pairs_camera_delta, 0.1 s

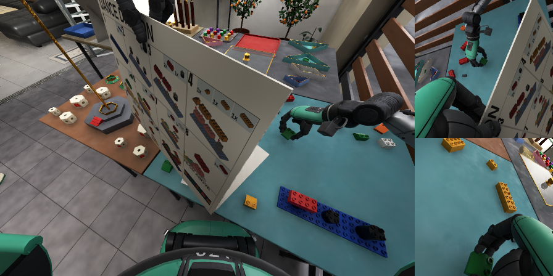R 292 -20 496, 2 56 83, -48 -72 50, 26, tips 15 25 125, 24 65 126, 7 66 125, -10 42 57, -22 41 51. L -86 -155 198, -16 58 80, -98 -3 -18, 0, tips 25 -41 124, 24 -54 127, 5 -43 120, -10 -43 56, -22 -42 51. Base. Head 3 44. Camera 1225, -1 -57 -82

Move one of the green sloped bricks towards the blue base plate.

R: position x=-47 y=+28 z=-17 rotation rx=-0.7 ry=-6.9 rz=-9.8 grip=-15 thumb thumb_x=+3 thumb_y=+29 thumb_z=-10 index index_x=-3 index_y=-16 index_z=-6 middle middle_x=-1 middle_y=-14 middle_z=-6 ring ring_x=+0 ring_y=+0 ring_z=+0 little little_x=+0 little_y=+0 little_z=+0 | L: position x=+0 y=+0 z=-1 thumb thumb_x=-17 thumb_y=-26 thumb_z=-13 index index_x=-3 index_y=+13 index_z=-5 middle middle_x=-1 middle_y=+9 middle_z=-7 ring ring_x=+0 ring_y=+0 ring_z=+0 little little_x=+1 little_y=+1 little_z=+1 | base forward=+0 left=+0 turn_left=+0.0
